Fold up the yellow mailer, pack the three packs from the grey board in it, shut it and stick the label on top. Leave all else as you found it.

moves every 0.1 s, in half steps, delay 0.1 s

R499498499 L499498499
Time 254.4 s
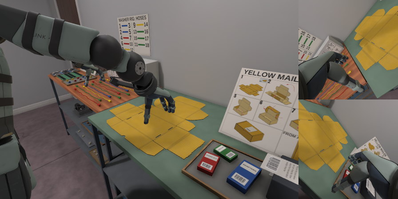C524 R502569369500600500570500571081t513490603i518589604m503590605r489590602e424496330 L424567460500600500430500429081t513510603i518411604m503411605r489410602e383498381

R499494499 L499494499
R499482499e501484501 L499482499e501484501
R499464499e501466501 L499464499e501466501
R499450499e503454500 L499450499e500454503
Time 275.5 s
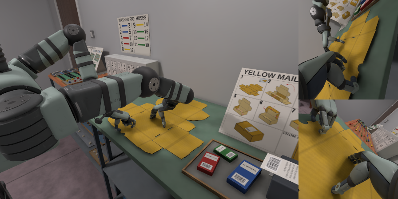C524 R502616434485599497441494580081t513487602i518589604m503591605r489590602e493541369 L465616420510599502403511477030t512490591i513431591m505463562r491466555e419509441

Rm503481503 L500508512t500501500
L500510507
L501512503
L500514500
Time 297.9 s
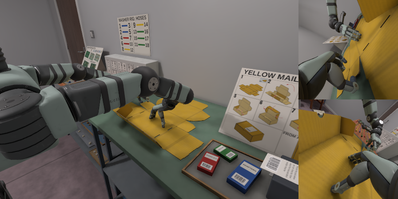C524 R501616434485599497440494580081t515488602i518589604m504589605r489590602e494541368 L487611483541591492432537564029t512489590i513431591m505463562r491466555e402553464

Rt501508502m499494503 L521478473506502506500t501496498
L523488470517500515500t501498498
Rm500495502 L527486463518500516500t502499499
Rt501508501m500495502 L533482457513500513500t502500499
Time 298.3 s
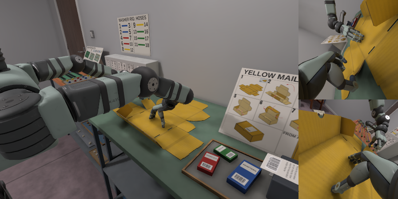C524 R501616434485599497440493580081t514488602i518589604m503589605r489590602e494541368 L488606481536593500430527566027t512487590i513431591m505463562r491466555e403543464

L541484448506502509500
Rt501507501 L548494440t503501499
L548514440t503503500
Rt501506502 L544536447t503505501
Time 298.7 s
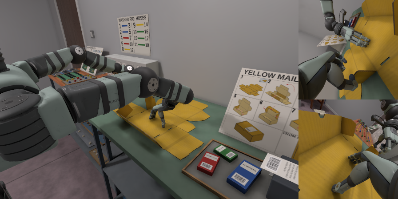C524 R501616433485599496440494580081t513490602i518589604m503591605r489590602e494541368 L496600471532595505429520568025t512485589i513431591m505463562r491466555e409531460

L539552451t503506501
L536564456t502509501
Rm500493503 L535554462
Rt500506501 L526556469t499503500
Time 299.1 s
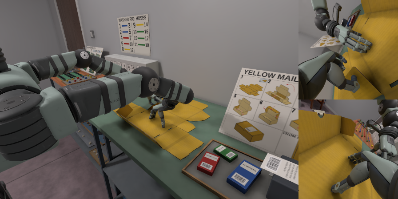C524 R501616434485599496440494580081t514488602i518589604m504589605r489590602e494541369 L504609461531595504429520568030t515490591i513431591m505463562r491466555e416536455

L516542482
L507520492
Rt500505500
Lt500501499
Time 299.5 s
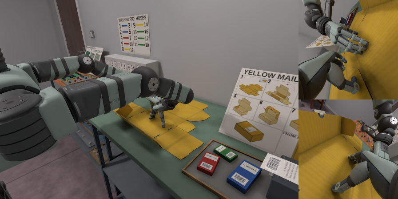C524 R501616433485599496440494580081t514489602i518589604m503590605r489590602e494541369 L507614458531595504429521567032t513492591i513431591m505463562r491466555e419542453

Lt500500499
Rt500505501
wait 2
Rm500492502
Rt499506501 L502504501498500499500t500500499
L491474515498496499500
L477438533498492499500
